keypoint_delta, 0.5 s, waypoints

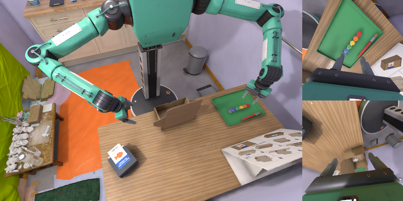R -126 712 378, 47 87 15, -17 -8 98, 100. L 571 763 487, -1 100 -8, 70 -5 -72, 52. Base. Camera 896, -3 84 54, 100 3 0

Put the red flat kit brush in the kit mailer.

R500500500 L608536475484504503527498532 B500500500
